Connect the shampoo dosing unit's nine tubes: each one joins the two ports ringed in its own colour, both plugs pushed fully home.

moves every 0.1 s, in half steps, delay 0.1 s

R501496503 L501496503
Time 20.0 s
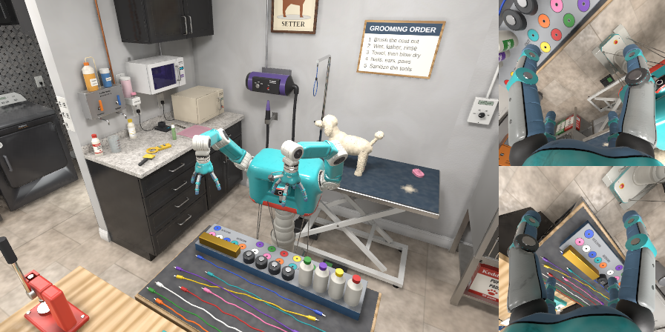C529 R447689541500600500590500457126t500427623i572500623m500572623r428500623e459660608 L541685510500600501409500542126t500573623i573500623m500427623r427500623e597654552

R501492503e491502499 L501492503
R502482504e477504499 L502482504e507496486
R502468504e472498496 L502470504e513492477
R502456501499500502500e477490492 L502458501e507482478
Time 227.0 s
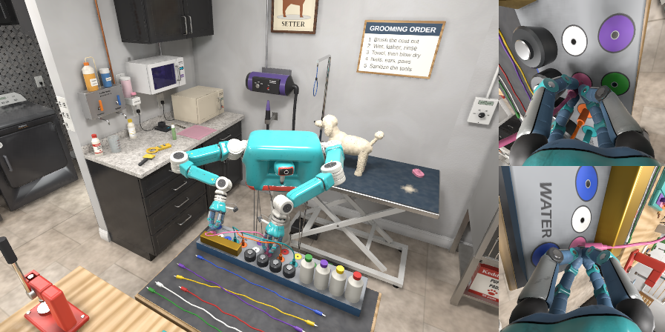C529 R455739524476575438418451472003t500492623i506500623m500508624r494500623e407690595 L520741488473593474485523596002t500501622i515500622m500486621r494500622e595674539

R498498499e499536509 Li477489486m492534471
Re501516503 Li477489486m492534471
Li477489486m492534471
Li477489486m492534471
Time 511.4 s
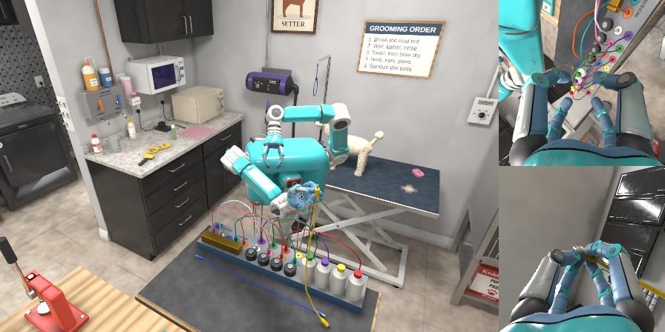C529 R547619425535429439589546497007t500495622i516500622m500515622r494500623e486644515 L523650515494580441435542563045t500529623i529500623m500471623r471500623e597613559

R516466501491492506500i488499494m501489494r514500491
R509480504i488499494
Ri488499494m501489495
R499496502i488499494m501489495
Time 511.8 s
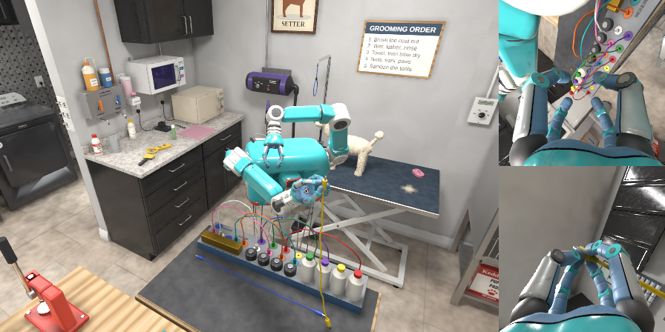C529 R549614425539427443587549498007t500495622i516500622m500515622r494500623e488644515 L523650515494580441435542563045t500529623i529500623m500471623r471500623e597614559

Ri488499494m501489495
Ri488499494m501489495
Ri488499494m501488495
Ri488499494m501488495
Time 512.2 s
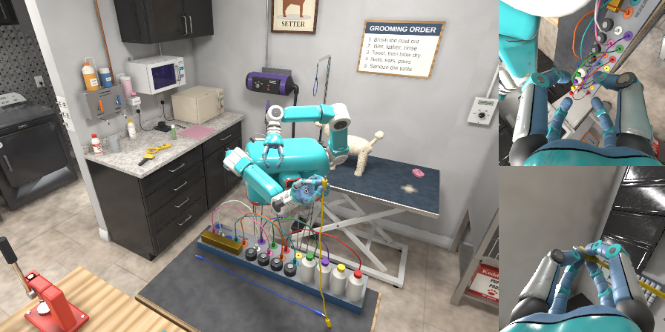C529 R549614425539427443587548498008t500495622i516500622m500515622r494500623e488644515 L523650515494580441435542563045t500529623i529500623m500471623r471500623e597614559

Ri488499494m501488495
R499498504i488499494m501488494
Ri488499494m501488494
Ri488499494m501488494
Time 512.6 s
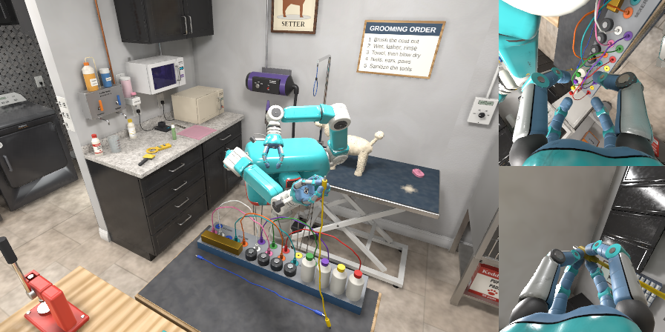C529 R549615425539427443587549498007t500495622i516500622m500515623r494500623e487644515 L523650515494580441435542563045t500529623i529500623m500471623r471500623e597614559

Ri488499494m501489494
Ri488499494m501489494
R499490502i488499494m501489494
R501480503i488499494m501489494
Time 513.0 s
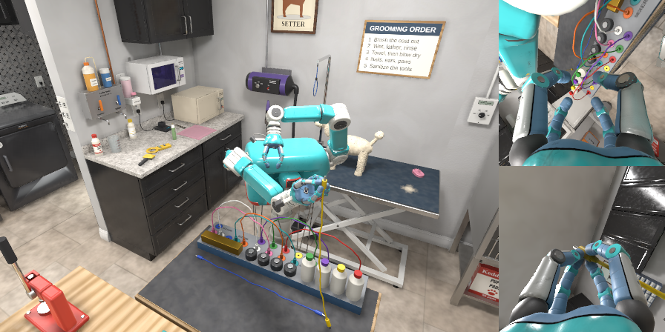C529 R549614425539427443587548498007t500495622i516500622m500515622r494500623e487644515 L523650515494580441435542563045t500529623i529500623m500471623r471500623e597614559

R498468506i488499494m501489495
R498456511i488499494m501489495
R496446514500502500500i488499494m501489495
R494436520i488499494m501488494
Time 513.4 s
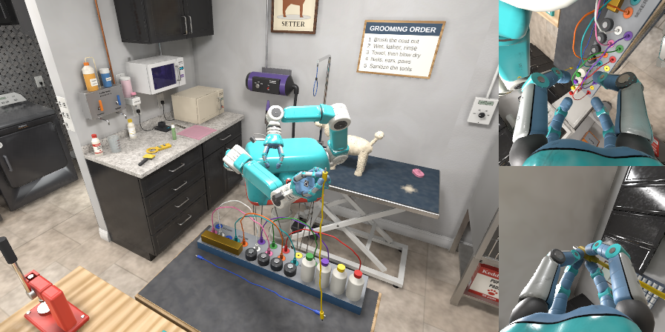C529 R548606426539427443588548498007t500495622i516500622m500515622r494500623e487641517 L523650515494580441435542563045t500529623i529500623m500471623r471500623e597614559

R491426528500504500500i488499494m501488494e491460525
R489418531i488499494m501488494e490454529
R487408537500504500500i488499494m501489494e488454533
R484400542499504502500i488499494m501489494e487452537
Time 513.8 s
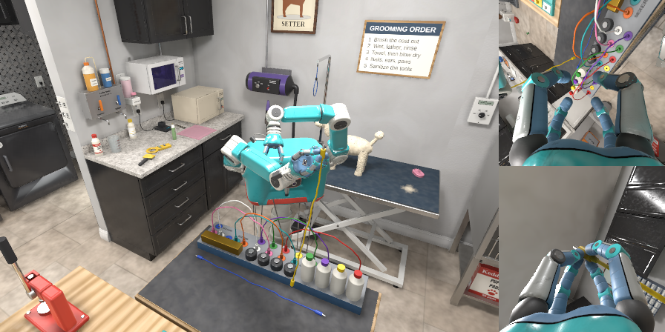C529 R546588433537427442587548495007t500495622i516500622m500515622r494500623e485631523 L523650515494580441435542563045t500529623i529500623m500471623r471500623e597613559

R481394550500506500500i488499494m501489495e486450543
R479388558500506500500i488499494m501489495e485450548
R477386564500506500500i488499494m501489495e486450551
R476390566498508499500i488499494m501488495e490454551
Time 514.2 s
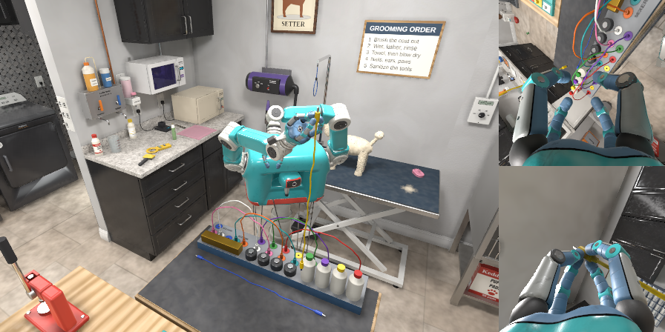C529 R541565444535427441587548492008t500495622i516500622m500515622r494500623e482620533 L523650515494580441435542563045t500529623i529500623m500471623r471500623e597614559

R479400565498508499500i488499494m501488495
R480408563500510500500i488499494m501488494
R477420571500510500500i488499494m501488494e481468547
R473430585499510502500i488499494m501488494e460472546
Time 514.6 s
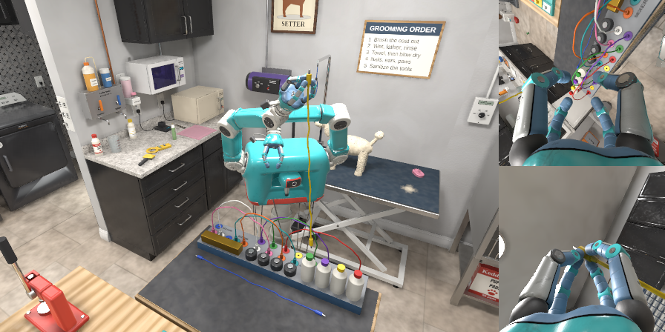C529 R537545459530427439586548485007t500495622i516500622m500515623r494500623e479612544 L523650515494580441435542563045t500529623i529500623m500471623r471500623e597613559

R467440593499512502500i488499494m501489494e453472553
R465450597498512499500i488499494m501489494e452476555
R472460589498512499500i488499494m501489494e456484548
R478468577499512502500i488499494m501489494e464490536
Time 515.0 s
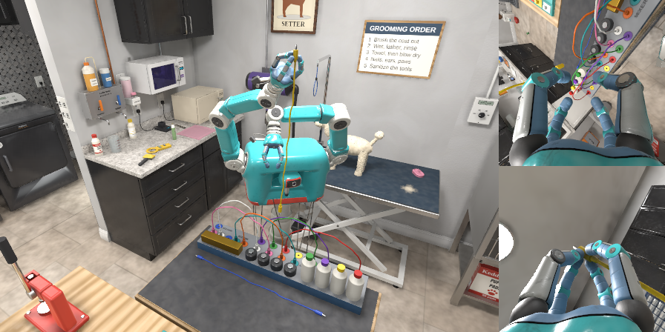C529 R529534479524427437585548477007t500495622i516500622m500515622r494500623e469607555 L523650515494580441435542563045t500529623i529500623m500471623r471500623e597614559

R482478564499512502500i488499494m501489495e469496525
R482484560498512499500i488499494m501489495e469500518
R482490560498512499500i488499494m501489495e470502513
R482494560500512500500i488499494m501488494e467504510
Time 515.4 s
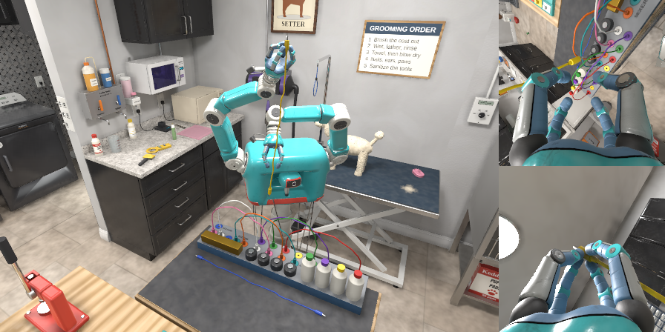C529 R525531492519426435583548470007t500495622i516500622m500515622r494500623e462607560 L523650515494580441435542563045t500529623i529500623m500471623r471500623e597614559

R481498554500510500500i488499494m501488494e470506506
R483498548498508499500i488499494m501488494e473506504
R486498539497506501500i488499494m501489494e481506504
R491498528499504502500i488499494m501489494e486504503
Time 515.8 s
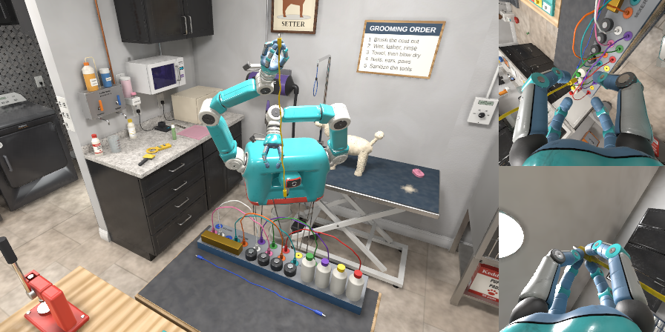C529 R522531503514426434580548464007t500495622i516500622m500515622r494500623e456608561 L523650515494580441435542563045t500529623i529500623m500471623r471500623e597613559

R494496520500504500500i488499494m501489495e493502500
Ri488499494m501489495
R501498503i488499494m501489495
Ri488499494m501488495
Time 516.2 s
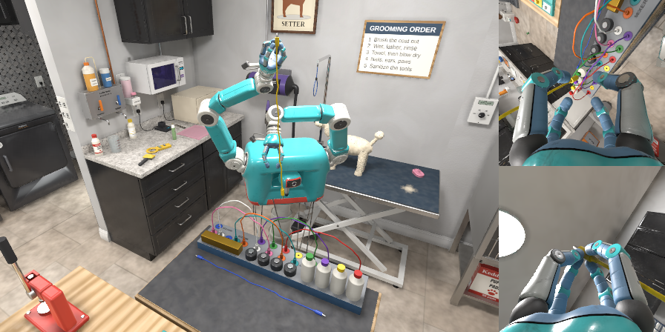C529 R521531505513426434580548463008t500495622i516500622m500516622r494500623e456608561 L523650515494580441435542563045t500529623i529500623m500471623r471500623e597613559

Ri488499494m501488495
Ri488499494m501488494
Ri488499494m501488494
Ri488499494m501488494
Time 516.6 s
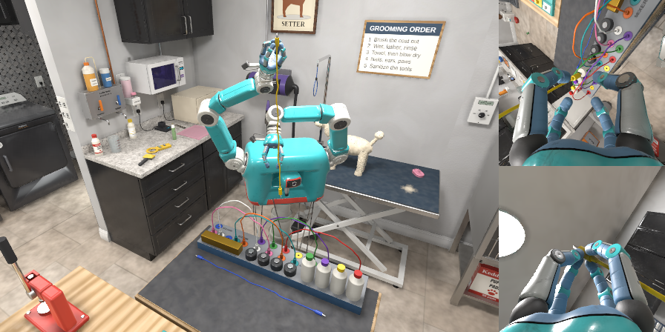C529 R521531505513426434580548463007t500495622i516500622m500515623r494500623e456608561 L523650515494580441435542563045t500529623i529500623m500471623r471500623e597613559

Ri488499494m501489494
Ri488499494m501489494
Ri488499494m501489494
Ri488499494m501489494
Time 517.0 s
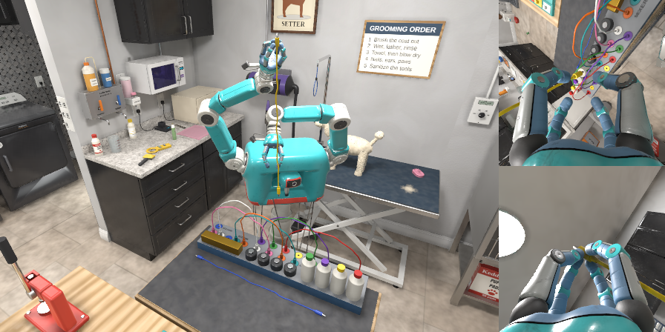C529 R521531505513426434580548463007t500495622i516500622m500515622r494500623e456608561 L523650515494580441435542563045t500529623i529500623m500471623r471500623e597613559

Ri488499494m501489495
Ri488499494m501489495
Ri488499494m501489495
Ri488499494m501488494
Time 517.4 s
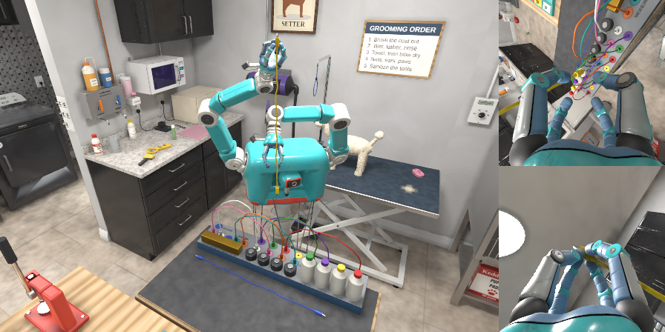C529 R521531505513426434580548463007t500495622i516500622m500515622r494500623e456608561 L523650515494580441435542563045t500529623i529500623m500471623r471500623e597613559

Ri488499494m501488494
Ri488499494m501488494
Ri488499494m501488494
Ri488499494m501488494
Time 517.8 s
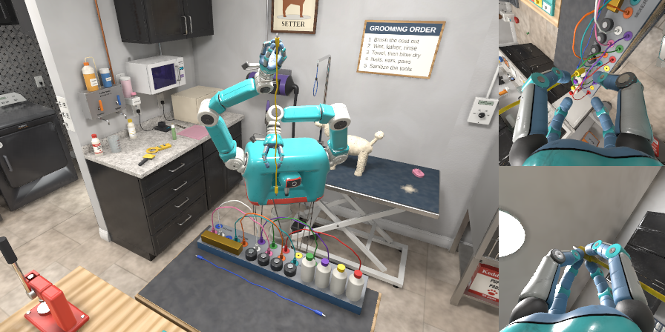C529 R521531505513426434580548463007t500495622i516500622m500515622r494500623e456608561 L523650515494580441435542563045t500529623i529500623m500471623r471500623e597613559

Ri488499494m501488494
Ri488499494m501488494
Ri488499494m501488494
Ri488499494m501489494
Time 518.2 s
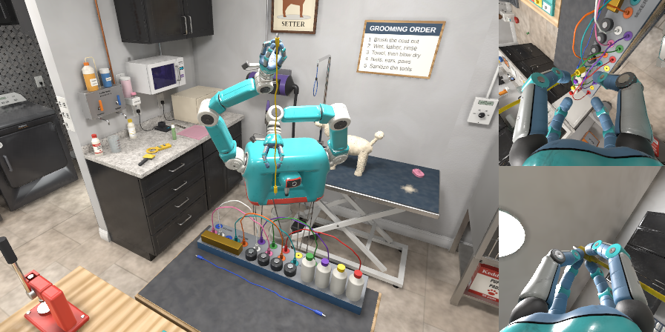C529 R521531505513426434580548463007t500495622i516500622m500515622r494500623e456608561 L523650515494580441435542563045t500529623i529500623m500471623r471500623e597613559

Ri488498494m502489494
Ri488498494m502489495
Ri488498494m502489495
Ri488498494m502489495
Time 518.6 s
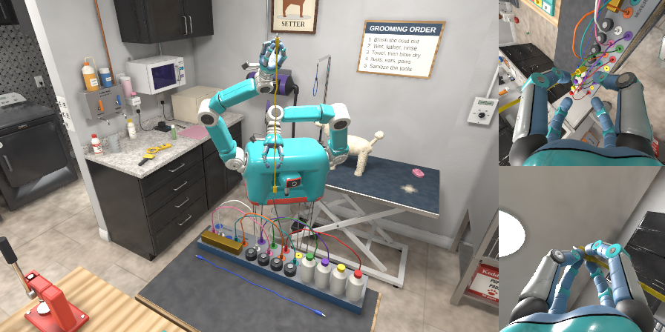C529 R521531505513426434580548463008t500495622i516500622m500515622r494500623e456608561 L523650515494580441435542563045t500529623i529500623m500471623r471500623e597613559

Ri488498494m502488495 L500500500
Ri488498494m502488495 L501510496
Ri488498494m502488494 L503524488
Ri488498494m502488494 L506538480
